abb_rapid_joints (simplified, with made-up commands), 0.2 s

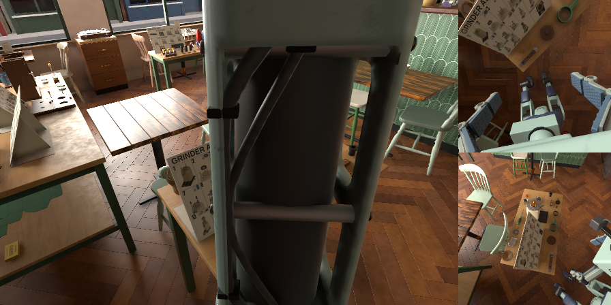R joints 7 3 -3 95 0 82 -10, 427 -67 483, 0 0 -100, 0 -100 0, 138. Torso joints 422. Base. Camera -50 33 734, 82 -6 -57, -9 -100 -3
MoveAbsJ [6.5,2.7,-3.1,94.8,0.1,82.5,-9.7], v10, fine, tool0;
g_MoveTo 138.0;
Set_torso [422.3];
Set_base [0.0,0.0,0.0];

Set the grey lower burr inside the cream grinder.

MoveAbsJ [6.5,2.7,-3.1,94.8,0.1,82.5,-9.6], v60, fine, tool0;
Set_base [0.8,-19.5,1.2];
